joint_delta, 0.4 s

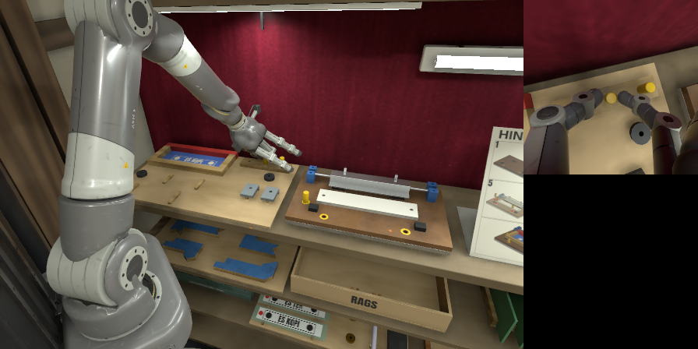R joints -44 23 -4 111 -47 25 137, 586 350 56, 53 10 -84, 35 -93 11, 20, tips 0 -23 176, 30 125 157, 0 20 178, -30 124 157. Torso joints 628. Camera 116 -448 582, 42 73 -54, 85 -52 -5

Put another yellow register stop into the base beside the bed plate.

R500500500500500500500480t500505500i500499501m500493499r500500500
